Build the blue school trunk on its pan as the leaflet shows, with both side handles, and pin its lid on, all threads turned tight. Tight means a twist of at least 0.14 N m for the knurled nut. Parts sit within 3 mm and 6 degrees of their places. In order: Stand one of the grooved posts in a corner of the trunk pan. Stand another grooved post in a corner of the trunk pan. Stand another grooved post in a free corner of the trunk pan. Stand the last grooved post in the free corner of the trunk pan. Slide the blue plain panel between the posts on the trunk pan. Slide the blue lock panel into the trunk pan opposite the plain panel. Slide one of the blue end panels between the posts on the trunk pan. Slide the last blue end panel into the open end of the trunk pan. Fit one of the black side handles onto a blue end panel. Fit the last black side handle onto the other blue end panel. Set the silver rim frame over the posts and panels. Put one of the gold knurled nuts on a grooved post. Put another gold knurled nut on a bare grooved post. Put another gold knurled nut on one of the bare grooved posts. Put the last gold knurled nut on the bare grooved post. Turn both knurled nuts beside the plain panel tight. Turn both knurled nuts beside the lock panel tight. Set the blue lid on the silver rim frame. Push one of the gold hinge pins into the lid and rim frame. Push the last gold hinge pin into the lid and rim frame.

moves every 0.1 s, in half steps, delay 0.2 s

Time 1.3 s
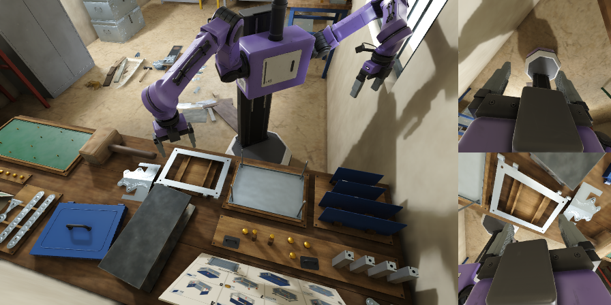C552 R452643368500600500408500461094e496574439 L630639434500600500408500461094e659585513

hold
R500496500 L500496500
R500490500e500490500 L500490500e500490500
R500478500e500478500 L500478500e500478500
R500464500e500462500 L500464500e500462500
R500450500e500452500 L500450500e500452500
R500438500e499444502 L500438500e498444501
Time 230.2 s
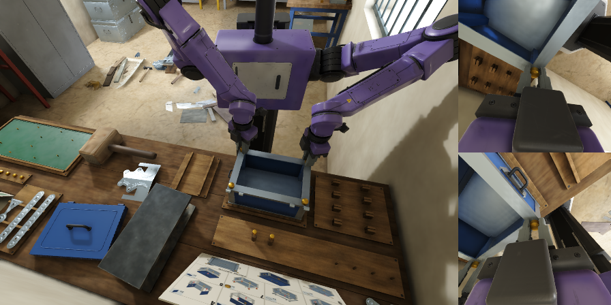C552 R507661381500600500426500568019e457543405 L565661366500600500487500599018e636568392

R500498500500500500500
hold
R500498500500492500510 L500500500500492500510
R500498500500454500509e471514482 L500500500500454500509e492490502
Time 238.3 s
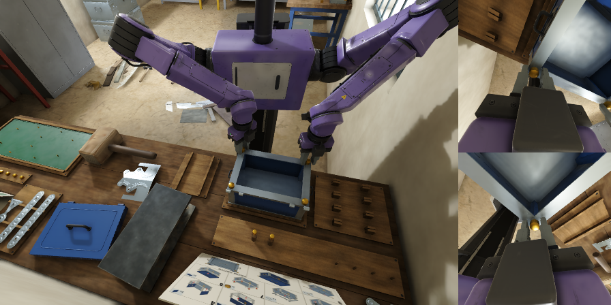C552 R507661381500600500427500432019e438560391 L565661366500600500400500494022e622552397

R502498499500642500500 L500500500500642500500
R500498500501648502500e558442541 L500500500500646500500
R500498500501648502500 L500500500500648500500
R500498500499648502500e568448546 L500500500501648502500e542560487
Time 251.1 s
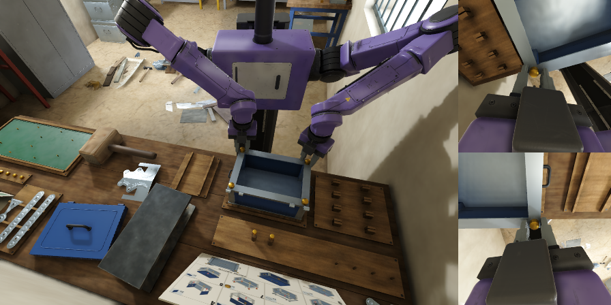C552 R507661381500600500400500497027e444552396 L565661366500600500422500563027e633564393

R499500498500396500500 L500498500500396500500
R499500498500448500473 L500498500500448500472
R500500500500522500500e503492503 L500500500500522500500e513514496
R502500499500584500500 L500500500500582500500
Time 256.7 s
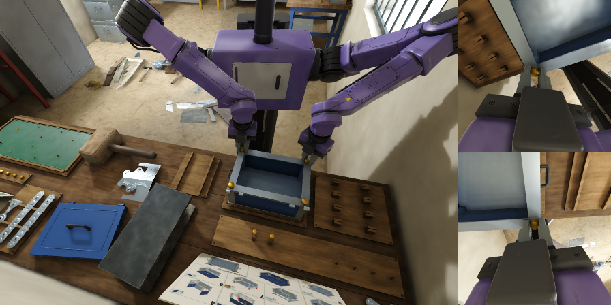C552 R507661381500600500401500513019e444552396 L565661366500600500432500574018e633565393

R500500500500432500509 L500502500500432500509e485478505
R500500500500404500500 L500502500500404500500
R500500500500392500500e460548471 L498500501500394500500
R500500500500390500500 L500498500500390500500
R500500500500394500500 L500498500500394500500e464458513
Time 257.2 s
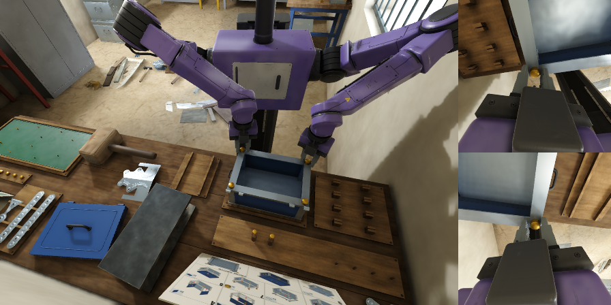C552 R507661381500600500401500486028e442555394 L565661366500600500415500553027e631562393

R499500498500424500500 L500498500500422500500
R500500500500462500473 L500500500501462502473
R500500500500522500500e505494503 L500500500501520502500
R500500500500572500500 L500500500501572502500
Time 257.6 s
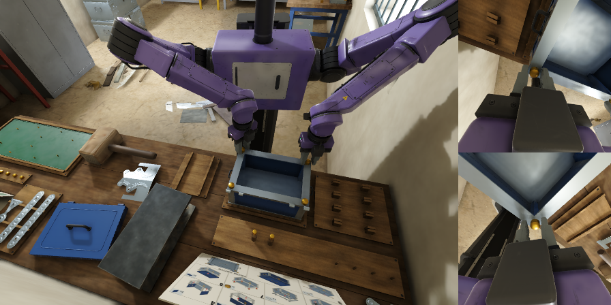C552 R507661381500600500424500434028e436562390 L565661366501600500400501499027e626556395

R500500500500606500500e532458522 L500500500500606500500
R500500500500620500500 L500500500500622500500
R500500500500626500500e545448530 L500500500500626500500e542552487
R500500500500620500500 L500500500500620500500
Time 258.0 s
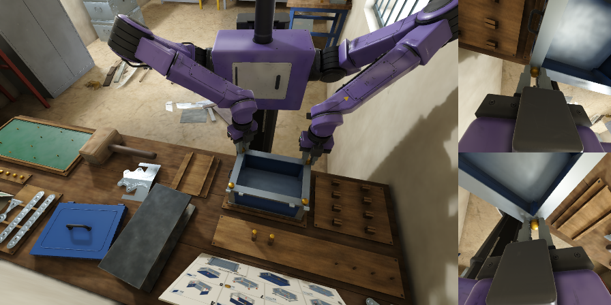C552 R507661381500600500411500454019e438560392 L565661366500600500402500522019e628558394

R500500500500590500500 L502502499500588500500
L500502500500552500500
hold
hold
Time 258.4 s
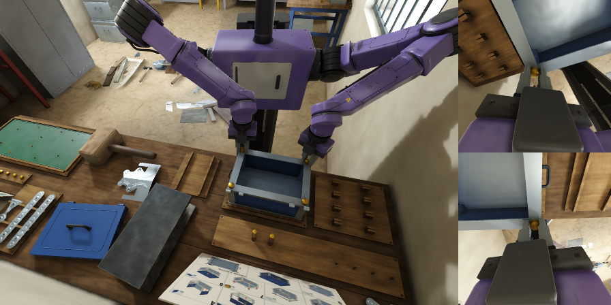C552 R507661381500600500401500511019e445552396 L565661366500600500431500572019e634565392

hold
hold
R500498500500502500510 L500502500500498500510
R500498500500502500509 L500502500500498500509
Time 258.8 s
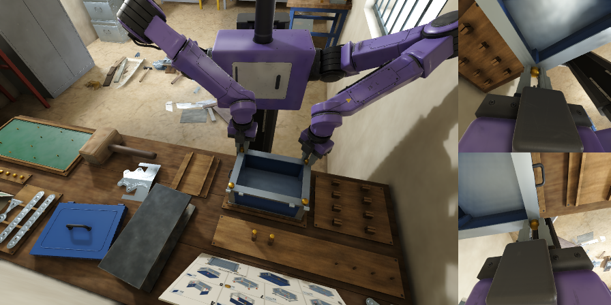C552 R507661381500600500403500525018e446551397 L565661366500600500443500582018e634566392

hold
R500500500
R500492500 L500490500
R500478500e486498509 L500476500
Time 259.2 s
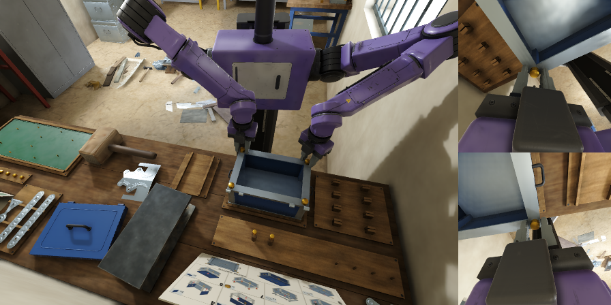C552 R507661381500600500403500526027e446551398 L565661366500600500442500582027e634566392

R476464489496496501540e460498525 L509462483498486501500
R434460470490494501540e422500547 L525454453498462501500
R391466452486492502540e392510562 L542448418500444500500
R362482440486492502528e376526567 L555444391500440500500
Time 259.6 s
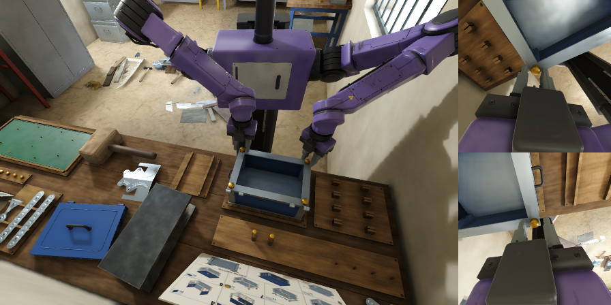C552 R506657380500600499403500525051e444550399 L566658364500600500440500580027e635566394

R349498435488492502500e376542567 L561442377502444499500
R345510432490494503500e382554565 L565440369500448500500
R344516435490494503500e393564566 L568438368500452500500
R344518435491496505500e403570565 L570438368499452498500
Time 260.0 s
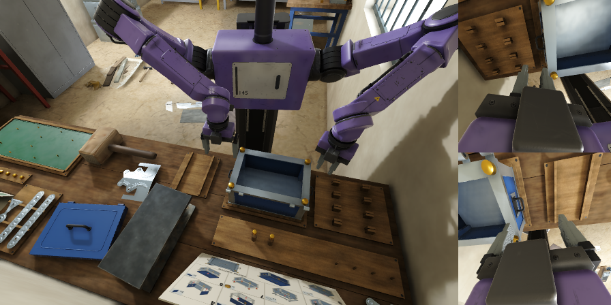C552 R485654371500600492402502521094e426554409 L575649348500600500418500557027e636565397

R344520435490496503500e413574564 L568440373499446498500
R342522435493496504500e426576558 L562444381499434498500
R342524433493496504500e437576553 L548456404499438498500
R342526435493496504500e447574545 L529472439498458499500
